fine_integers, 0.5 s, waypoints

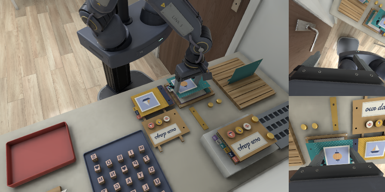R 462 -102 78, 0 0 -100, -35 -94 0, 83. L 272 270 355, 0 0 -100, 0 -100 0, 110. Base. Camera 677 -570 668, -41 42 -81, 71 70 1
46162,-10160,7806,30897,-5640,34,8282,27248,26991,35528,31397,0,-34,11000,0,0,0

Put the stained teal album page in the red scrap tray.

39928,-29263,8018,30895,-5631,11,7302,27262,26902,35541,31407,0,-17,11000,-16,-3,3
